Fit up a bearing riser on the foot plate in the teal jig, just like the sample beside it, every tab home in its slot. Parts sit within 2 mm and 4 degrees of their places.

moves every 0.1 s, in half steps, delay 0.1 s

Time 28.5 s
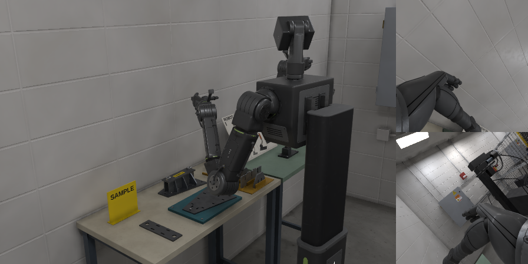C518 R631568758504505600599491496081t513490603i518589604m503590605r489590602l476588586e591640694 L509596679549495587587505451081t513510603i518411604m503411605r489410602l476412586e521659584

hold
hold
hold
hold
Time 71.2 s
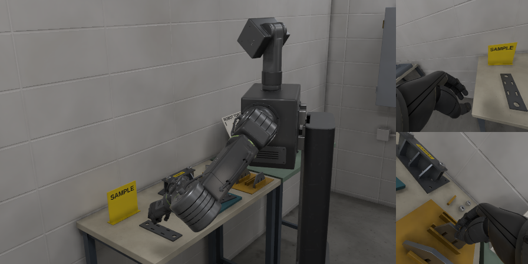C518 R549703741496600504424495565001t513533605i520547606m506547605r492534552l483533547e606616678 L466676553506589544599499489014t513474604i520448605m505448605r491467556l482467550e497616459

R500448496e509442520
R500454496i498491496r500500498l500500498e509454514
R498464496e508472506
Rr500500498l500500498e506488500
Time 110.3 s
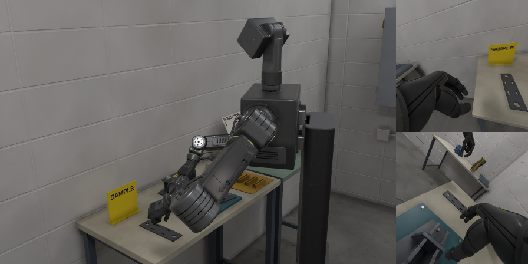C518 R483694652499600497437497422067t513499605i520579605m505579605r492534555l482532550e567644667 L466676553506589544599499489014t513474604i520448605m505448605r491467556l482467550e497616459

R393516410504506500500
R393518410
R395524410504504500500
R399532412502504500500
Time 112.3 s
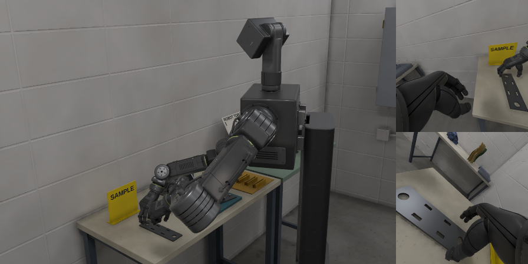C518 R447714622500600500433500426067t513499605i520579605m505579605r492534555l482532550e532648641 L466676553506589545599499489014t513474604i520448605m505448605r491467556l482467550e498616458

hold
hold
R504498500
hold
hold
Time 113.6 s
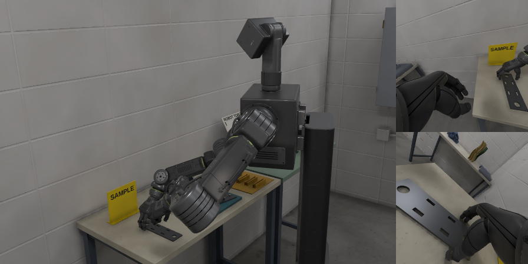C518 R447721622500600500433500426067t513499605i520579605m505579605r492534555l482532550e528647638 L466676553506589545599499489014t513474604i520448605m505448605r491467556l482467550e498616458

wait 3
R502500500
Rt500502500i500496500m500497500
Rt500504500i500494500m500495500
Rt500504500i500494500
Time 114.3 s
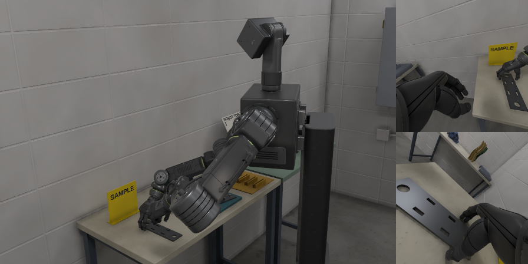C518 R447721622499600500433499426064t513500605i520576605m505578605r492534555l482532550e528647637 L466676553506589545599499489014t513474604i520448605m505448605r491467556l482467550e498616458

Rt500504500i500494500m500495500
Rt500505500i500494500m500495500
Ri500494500m500495500
Rt500505500i500499500m500495501
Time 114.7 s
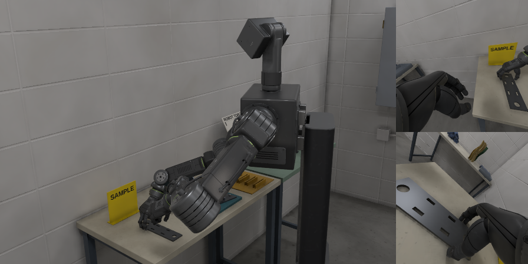C518 R446721622500600500433500426055t513504604i520571605m505572605r492534555l482532550e528647637 L466676553506589545599499489014t513474604i520448605m505448605r491467556l482467550e497616458

Rt500505500m500495500
Rt499500500
Rt500508500i499495500
Rt501524497i499487499m500489498r500500498l500501499
Rt503539491i498480497m499483496l501500498
R504498502t504541489i498479496m499481495r500500497
R504492502t504542488i498477496m499479495l501500498
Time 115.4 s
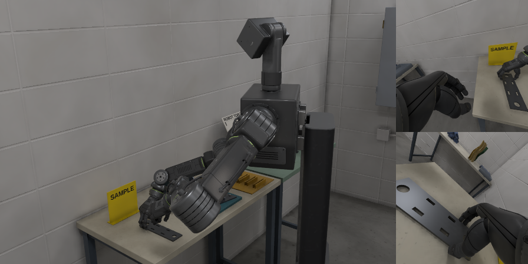C518 R446720622500600500433500426041t513513604i519566605m505566604r492534553l483533548e528647638 L466676553506589545599499489014t513474604i520448605m505448605r491467556l482467550e497616458

R506492502502500500500t503535489r500500498l500500498
R506486500504500504500t504535488i499482496m500481495r500500498l500500498
R506480498508500508500t504536487i499481495r500500498l500500498
R508474498510500512500
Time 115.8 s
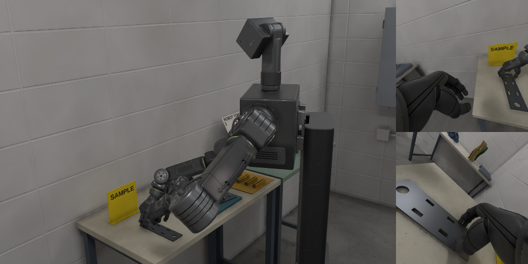C518 R447719622498600502432500426039t513513605i519564605m505566605r492533551l482533546e531648639 L465676553506589545599499489014t513474604i520448605m505448605r491467556l482467550e498616458

R510472496511500514500m500481494r500500498l500501498
R508474496510500512500
R506478496506500510500
R504486498504500506500t504537486r500501498l500501499
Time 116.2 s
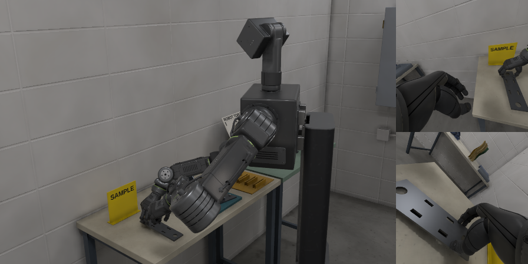C518 R447715621491599508432500426039t513513605i520563605m506566605r492533549l482534544e536651641 L466676553506589545599499489014t513474604i520448605m505448605r491467556l482467550e498616458

hold
R502494500
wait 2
R506496504500502500500r500501499
R508496508500506500500
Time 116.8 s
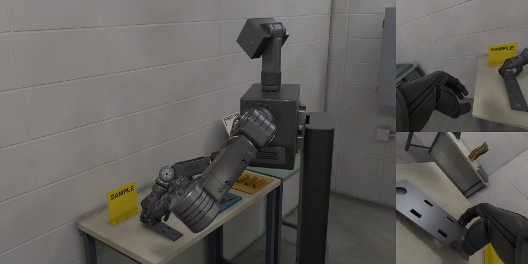C518 R447714621490599508432499427039t513513605i520564605m506567605r492534548l482535543e537651642 L466676553506589545599499489014t513474604i520448605m505448605r491467556l482467550e498616458

R512496512500510500500
R515496515500514500500
R519498519500520500500
R523498523500524500500
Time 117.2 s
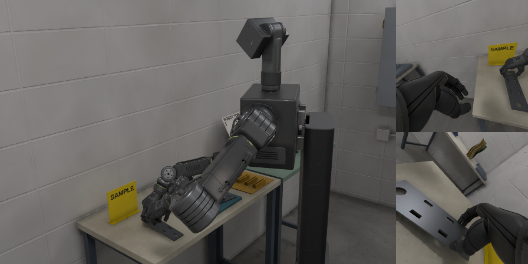C518 R449714623491599509428499431039t512513605i520564605m506567605r492535547l482535543e540652643 L466676553506589545599499489014t513474604i520448605m505448605r491467556l482467550e498616458

R529498525500528500500
R531498527502530500500
R533498527502532500500
R535498523500532500500
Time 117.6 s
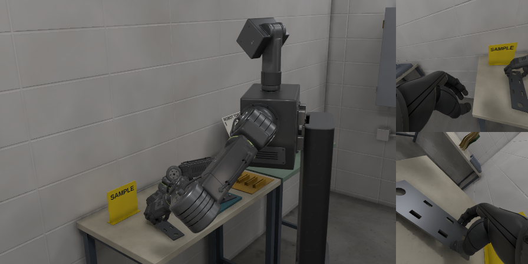C518 R453714627492599511418500443039t512513605i520564605m506567605r492535547l482535543e548655644 L466676553506589545599499489014t513474604i520448605m505448605r491467556l482467550e498616458

R535498521500532500500
R537498519500532500500
R539498519500532500500
R541498516500532500500
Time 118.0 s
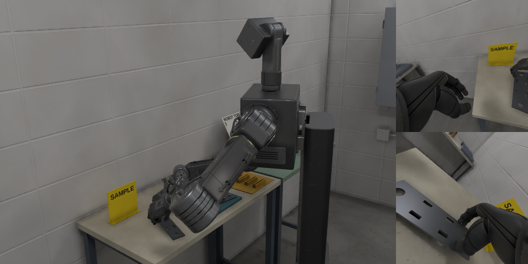C518 R459714631494599512409499459039t512513605i520564605m506567605r492535547l482535543e555657643 L466676553506589545599499489014t513474604i520448605m505448605r491467556l482467550e498616458

R541498512502532500500
R542498510502532500500
R542498508502532500500
R544496506500534500500
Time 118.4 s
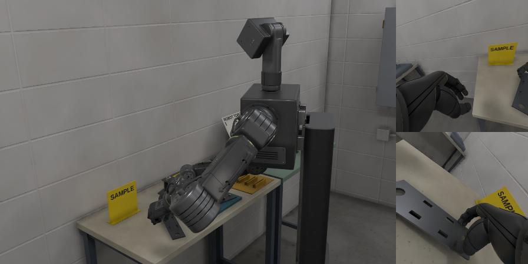C518 R465714633496599513403499476039t511513605i520564605m506567605r492535547l482535543e563660639 L466676553506589545599499489014t513474604i520448605m505448605r491467556l482467550e497616458

R544496504500534500500
R544498502500532500500
R544498500500532500500e539510463
R544498498502532500500e537506473
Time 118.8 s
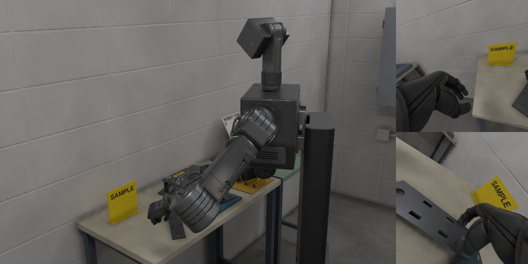C518 R472714634498599513400499495039t511513605i520564605m507567605r492535547l482535543e571662633 L466676553506589545599499489014t513474604i520448605m505448605r491467556l482467550e497616459

R544498494502532500500e535504473
R544498494500532500500e533504477
R542498492500532500500e531502483
R542498492500530498500e528500489
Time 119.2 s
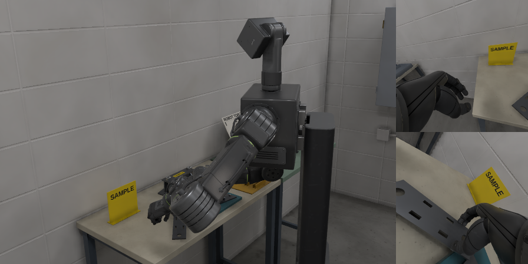C518 R479714633501599513401499513039t511513605i520564605m507567605r492535547l482535543e577663629 L466676553506589545599499489014t513474604i520448605m505448605r491467556l482467550e497616459

R536498493500526500500e522498493
R532500493500522500500e520498493
R526502497498518500500e516500491
R522504499494516500500e514500491
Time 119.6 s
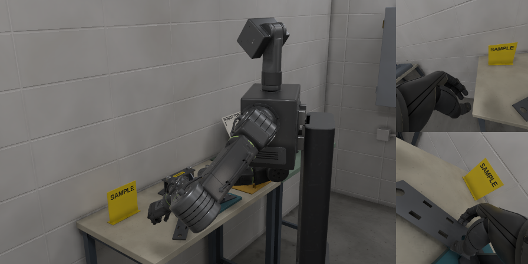C518 R485714632502599513404499528040t511513605i520564605m507567605r492535547l482535543e581663627 L466676553506589545599499489014t513474604i520448605m505448605r491467556l482467550e497616459

R514504499
R508506500t505537487r499501500l500501500
Rt504527493i498489498m498487496r500500501l500500501
R504500500t502505500i499504501m499501500r500499503l500499503
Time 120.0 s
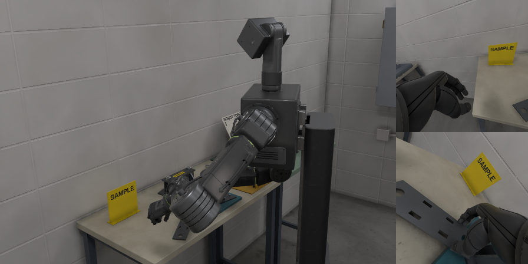C518 R487715632503599510406499533040t511513605i520564605m507567605r492536547l482535543e582663627 L466676553506589545599499489014t513474604i520448605m505448605r491467556l482467550e497616459

Rt502488500i500514500m499511500r500498507l500499504
R502496502t502485500i500516500m499513500r500499505l500499503
Rt502482499i500516498
Rt501491499i500506499m500504499r500500502l500500501
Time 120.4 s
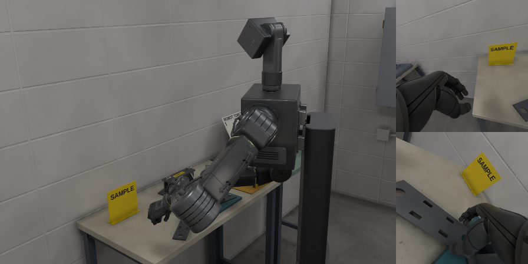C518 R487715632503599510406500533062t512503605i520577606m505578606r492534553l482534547e582663627 L466676553506589545599499489014t513474604i520448605m505448605r491467556l482467550e497616459

R502496500t500498500i500501500l500500501
R502494498t500502500i500498501r500500502l500500501
R502488492l501499503e498500504
R497484482r500500501l501499502e494500508
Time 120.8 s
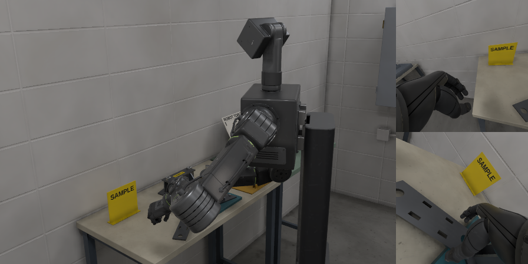C518 R487715632503599510406500533068t513499604i520580605m505579605r492534555l481534548e582663627 L466676553506589545599499489014t513474604i520448605m505448605r491467556l482467550e497616459

R493488462e486502505
R488496444e478502501
R486502438498498500500e474502501
R488504446e476502497
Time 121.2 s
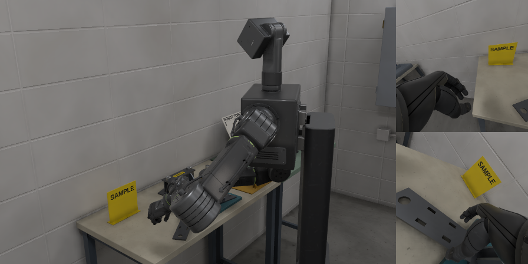C518 R485713625503599510406499533067t513500604i520579606m505579605r492534555l482533550e579663627 L466676553506589544599499489014t513474604i520448605m505448605r491467556l482467550e497616459

R492504460e482502501
R495502474e486500505
R499500486
hold
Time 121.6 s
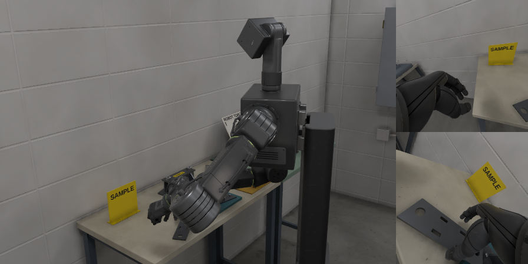C518 R483714619503599510405500532067t513500604i520579606m505579605r492534555l482533550e577663627 L466676553506589545599499489014t513474604i520448605m505448605r491467556l482467550e497616459

hold
hold
R502504500500496500500
R504510498500494500500
R504520500500492500500
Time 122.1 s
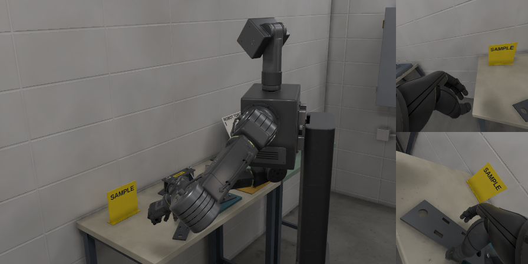C518 R483714618503599510405500532067t513500604i520579606m505579605r492534555l482533550e577663628 L466676553506589545599499489014t513474604i520448605m505448605r491467556l482467550e497616459

R504524500500492500500
R502524500
R502520500
R502512500
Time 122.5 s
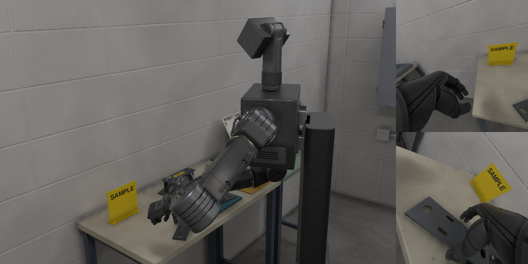C518 R484718618503599510404500528067t513500604i520579606m505579605r492534555l482533550e577663628 L466676553506589545599499489014t513474604i520448605m505448605r491467556l482467550e497616459

hold
R502502502
Rt500504500i500499499m500497500
Rt500506500i500497499m500494500
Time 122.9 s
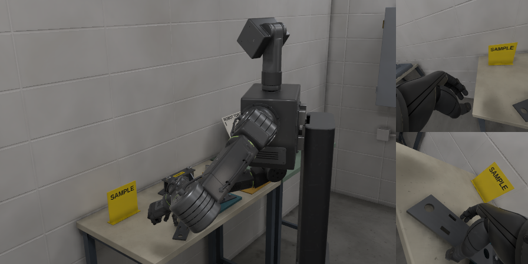C518 R484719618503599510404500528067t513500604i520579606m505579605r492534555l482533550e577663628 L466676553506589545599499489014t513474604i520448605m505448605r491467556l482467550e497616459

Ri500496499
Rt499506500i500494500m500495500
Rt499506500i500493500m500495500
Rt500501500i500493500m500495500
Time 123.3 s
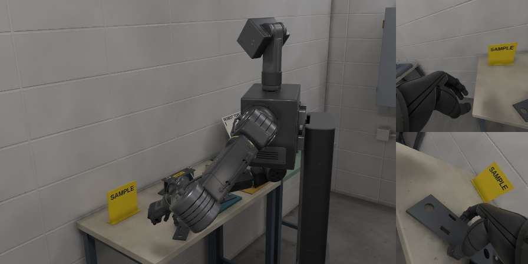C518 R484719618503599510404500528055t513505604i520574605m505573605r492534555l482533550e577663628 L466676553506589545599499489014t513474604i520448605m505448605r491467556l482467550e497616459

Ri500494500m500500501
Rt500506500i500497500m500498500
Rt500516499i500494500m500494499r500500498l500500498
Rt501525497i499491500m500489498
R504498500t501525497i499489500r500500497l501500498
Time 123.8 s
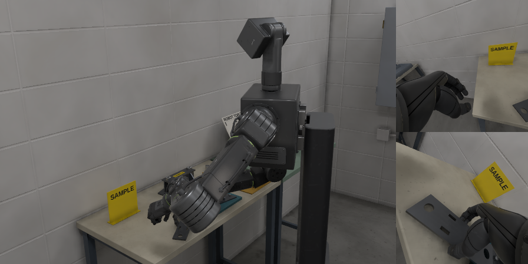C518 R484719618503599510404500528051t513507604i520571605m506571605r492534554l482533548e577663628 L466676553506589545599499489014t513474604i520448605m505448605r491467556l482467550e497616459

R502490502498500502500t502525496i499487499m499488498l501500498
R502482502496500502500r500500498
R502470502490500502500r500500498l500500498
R502460502486500505500t501524496r500500498l500500498
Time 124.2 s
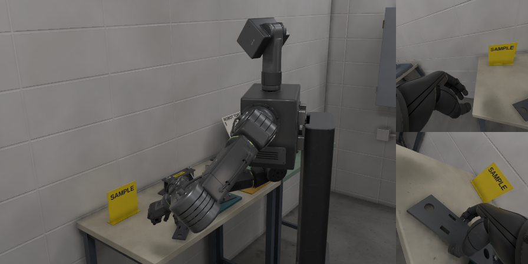C518 R484718618502600508404500528051t513508605i520571605m505571605r492534552l483533546e577663629 L465676553506589545599499489014t513474604i520448605m505448605r491467556l482467550e497616459

R502458502486500505500
R502460502488500504500r500500498l500501498
R502472502492500502500
hold
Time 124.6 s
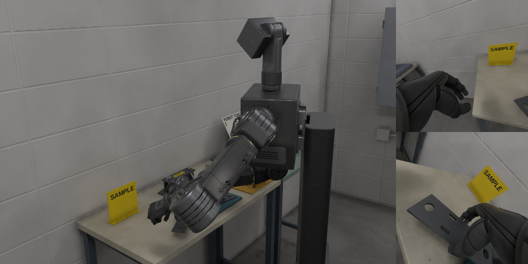C518 R484712618500600501404500528051t513508605i520571605m505571605r492533549l482534544e579662631 L466676553506589545599499489014t513474604i520448605m505448605r491467556l482467550e497616459

Rm500488498r500501498l500501499
hold
R504496500
hold
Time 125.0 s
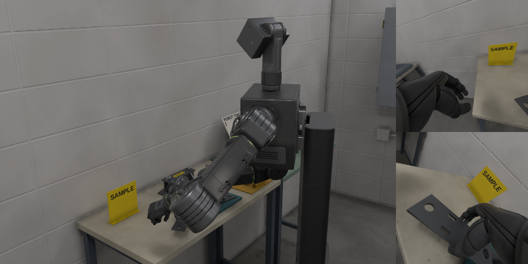C518 R483711618500600500404500528051t513508605i520571605m505571605r492534548l482534543e579662632 L466676553506589545599499489014t513474604i520448605m505448605r491467556l482467550e497616459

R504492500t500524496r499501499
R502482500
R504464504
R506442510
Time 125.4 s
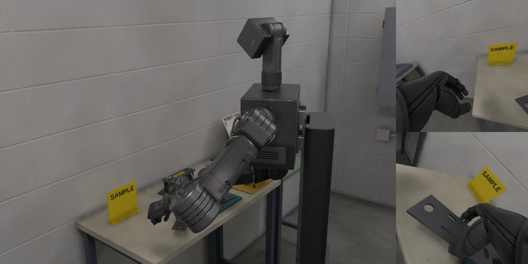C518 R484709618500600500404500528051t512508605i520571605m505571605r491535547l482535543e579662632 L466676553506589545599499489014t513474604i520448605m505448605r491467556l482467550e497616459

R511424522
R520410539500502500500e510488542
R530410561500506500500
R541418582498514500500
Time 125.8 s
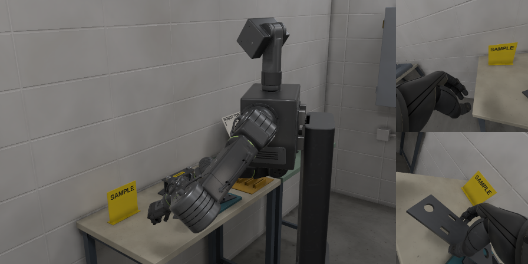C518 R486696623500600500404500529051t512508605i520571605m505571605r491535547l482535543e581660637 L466676553506589545599499489014t513474604i520448605m505448605r491467556l482467550e497616459

R548434598498522500500
R552452610498528500500
R554470614500532500500
R557482618500536500500
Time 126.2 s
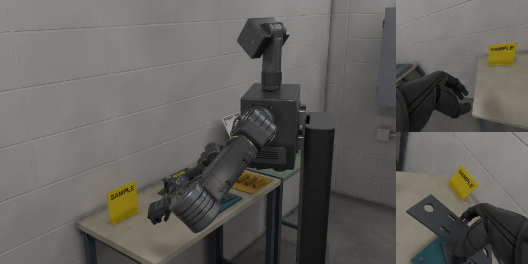C518 R494688640500600499409500542051t512508605i520571605m505572605r491535547l482535543e589656645 L466676553506589545599499489014t513474604i520448605m505448605r491467556l482467550e497616459

R557494618500536498500
R557504618500536498500
R552516608500532498500
R546530592500526500500e534482511
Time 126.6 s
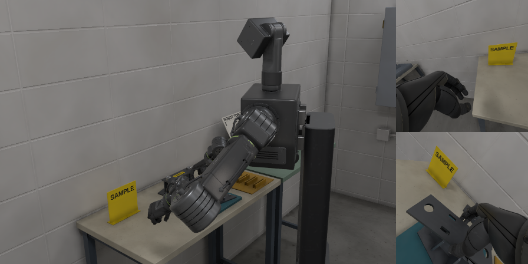C518 R502689659500600498419501558051t512508605i520571605m505572605r491535547l482535543e597652648 L466676553506589544599499489014t513474604i520448605m505448605r491467556l482467550e497616459

R535540567502520500500e524490503
R522546541502514500500t503524496r500501500l500501500e512498494
R513542520502510500500e504504490
R506530508e500504490
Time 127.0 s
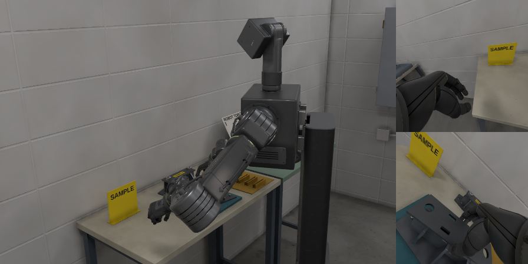C518 R507696668500600498425501566051t513508605i520571605m505571606r491536547l482535543e600651648 L466676553506589544599499489014t513474604i520448605m505448605r491467556l482467550e497616459

R504518500
R502508500
hold
hold
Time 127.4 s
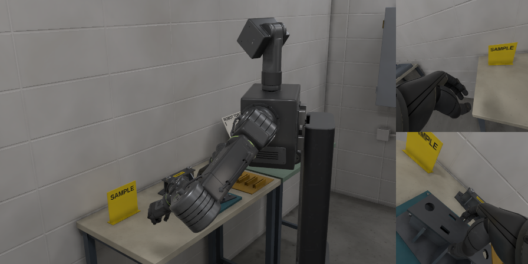C518 R507699668500600498425501567051t513508605i520571605m505571606r491536547l482535543e600652647 L466676553506589544599499489014t513474604i520448605m505448605r491467556l482467550e497616459

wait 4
R502496498
hold
Rt500524496m500488498
R500496498
hold
hold
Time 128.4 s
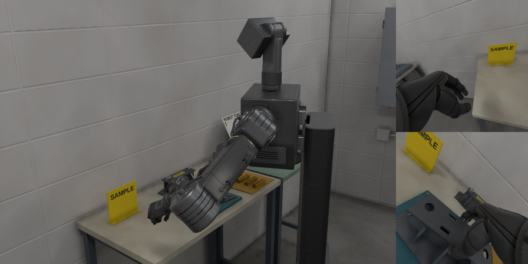C518 R507699668500600498425501567051t512508605i520571605m506571606r491536547l482535543e600652647 L466676553506589544599499489014t513474604i520448605m505448605r491467556l482467550e497616459

hold
R502498498502500500500
R502500498504500500500
R502502500
R502502500
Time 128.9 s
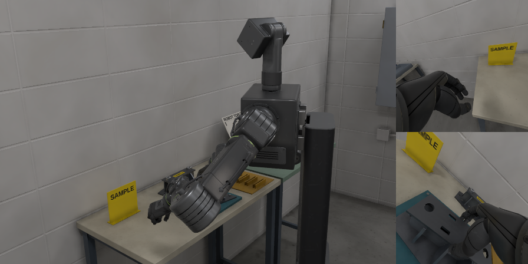C518 R506699668500600499425500567051t512508605i520571605m506572606r491536547l482535543e600652646 L466676553506589544599499489014t513474604i520448605m505448605r491467556l482467550e497616459

R502504500
R502504498
R502504498
R502504498
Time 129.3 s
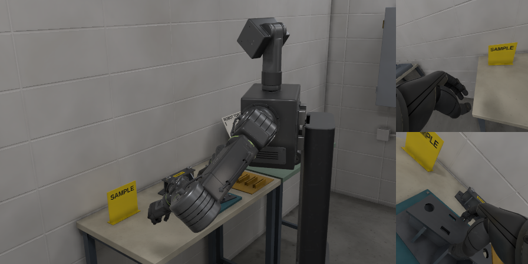C518 R506700668500600500425500567051t512508605i520571605m506572606r491536547l482535543e600652646 L466676553506589544599499489014t513474604i520448605m505448605r491467556l482467550e497616459

R502504498t503524496
R502506498
hold
hold
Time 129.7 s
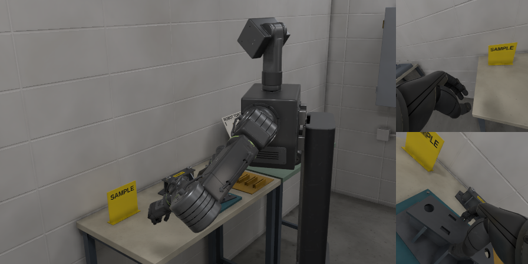C518 R506701668500600500425500567051t512508605i520571605m505571606r491536547l482535543e599652646 L466676553506589544599499489014t513474604i520448605m505448605r491467556l482467550e497616459

hold
hold
hold
hold
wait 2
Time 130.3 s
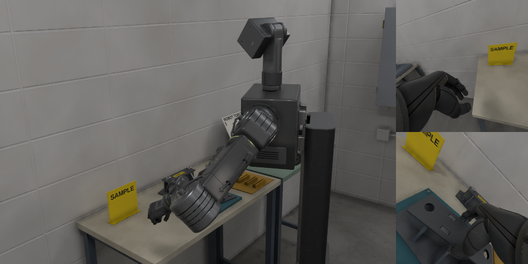C518 R506702668500600500425500567051t513508605i520571605m505571606r491536547l482535543e599653645 L466676553506589544599499489014t513474604i520448605m505448605r491467556l482467550e497616459

R502490498
R502486498
R502480500500502500500
R502480498
R502482498
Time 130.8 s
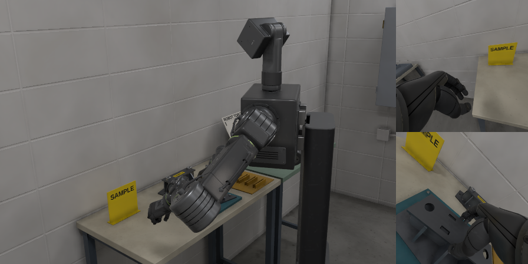C518 R507700668500600500426500567051t513508605i520571605m505571606r491536547l482535543e600652646 L466676553506589544599499489014t513474604i520448605m505448605r491467556l482467550e497616459

R502488498500502500500
R502492500
hold
hold
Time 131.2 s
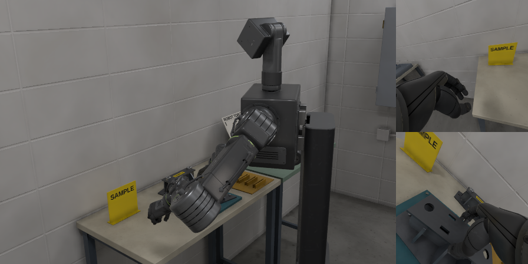C518 R507699668500600500426500568051t513508605i520571605m506571606r491536547l482535543e599652646 L466676553506589544599499489014t513474604i520448605m505448605r491467556l482467550e497616459

hold
R502496500
R502498502
R502502502
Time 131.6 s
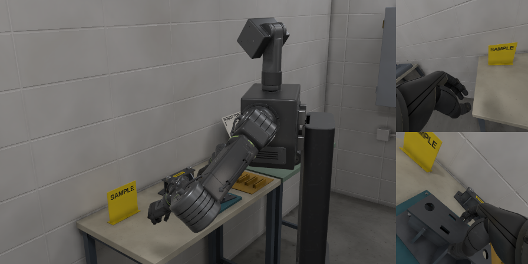C518 R507699668500600500426500568051t513508605i520571605m506571606r491536547l482535543e599652646 L466676553506589544599499489014t513474604i520448605m505448605r491467556l482467550e497616459

R502504500
R502504500t500524496
R502504498
R502504498
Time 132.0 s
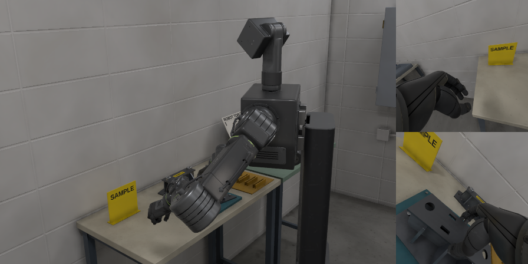C518 R506700668500600500426500568051t513508605i520571605m506571606r491536547l482535543e599653645 L466676553506589544599499489014t513474604i520448605m505448605r491467556l482467550e497616459

R502504498
R502504500
R502504500
hold
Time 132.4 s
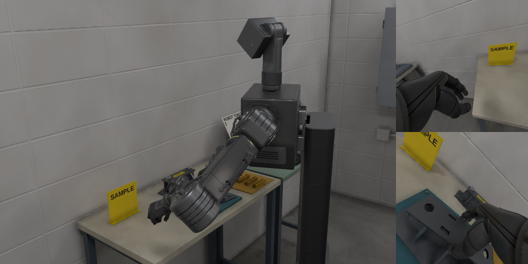C518 R506701668500600500426500568051t512508605i520571605m506571606r491536547l482535543e599653645 L466676553506589544599499489014t513474604i520448605m505448605r491467556l482467550e497616459

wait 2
R502498500t501519497i499490499m500491498
Rt500506500i500497500m500497500
R502496500t500499500i500501500m500501500
Rt500499500i500502500m500502500
